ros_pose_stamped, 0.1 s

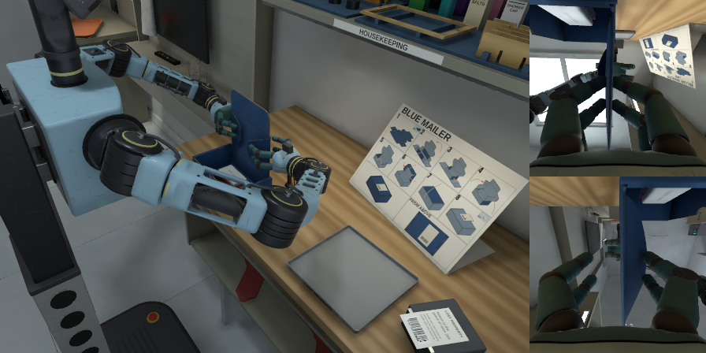R 514 -64 1009, 3 99 -15, -100 2 -1, 64, tips 18 -40 131, 19 40 131, -19 44 131, -19 -40 131. L 518 71 1008, 1 -99 -14, 100 1 -2, 2, tips 18 -2 127, 19 -20 129, -19 -23 129, -19 -3 126. Base. Camera -96 -807 1642, 51 61 -61, 79 -61 4
right_pose: {position: {x: 0.5139, y: -0.0644, z: 1.0085}, orientation: {x: -0.532, y: 0.540, z: 0.452, w: 0.470}}
right_gripper: {position: 0.0638}
right_thumb: {thumb_x: 0.0185, thumb_y: -0.0400, thumb_z: 0.1305}
right_index: {index_x: 0.0186, index_y: 0.0400, index_z: 0.1308}
right_middle: {middle_x: -0.0186, middle_y: 0.0443, middle_z: 0.1313}
right_ring: {ring_x: -0.0186, ring_y: -0.0400, ring_z: 0.1307}
left_pose: {position: {x: 0.5181, y: 0.0709, z: 1.0081}, orientation: {x: 0.526, y: 0.540, z: -0.466, w: 0.463}}
left_gripper: {position: 0.0022}
left_thumb: {thumb_x: 0.0184, thumb_y: -0.0016, thumb_z: 0.1275}
left_index: {index_x: 0.0186, index_y: -0.0200, index_z: 0.1286}
left_middle: {middle_x: -0.0186, middle_y: -0.0228, middle_z: 0.1291}
left_ring: {ring_x: -0.0186, ring_y: -0.0033, ring_z: 0.1264}
base: {forward: 0.0000, left: 0.0000, turn_left: 0.000}

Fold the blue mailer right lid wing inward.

right_pose: {position: {x: 0.5148, y: -0.0594, z: 1.0082}, orientation: {x: -0.540, y: 0.528, z: 0.461, w: 0.466}}
right_gripper: {position: 0.0640}
right_thumb: {thumb_x: 0.0185, thumb_y: -0.0402, thumb_z: 0.1305}
right_index: {index_x: 0.0186, index_y: 0.0394, index_z: 0.1308}
right_middle: {middle_x: -0.0186, middle_y: 0.0420, middle_z: 0.1312}
left_pose: {position: {x: 0.5177, y: 0.0710, z: 1.0053}, orientation: {x: 0.526, y: 0.541, z: -0.465, w: 0.463}}
left_gripper: {position: 0.0000}
left_thumb: {thumb_x: 0.0187, thumb_y: -0.0174, thumb_z: 0.1176}
left_index: {index_x: 0.0186, index_y: 0.0059, index_z: 0.1157}
left_middle: {middle_x: -0.0186, middle_y: 0.0056, middle_z: 0.1153}
left_ring: {ring_x: -0.0186, ring_y: -0.0181, ring_z: 0.1169}
base: {forward: -0.0002, left: 0.0000, turn_left: 0.000}
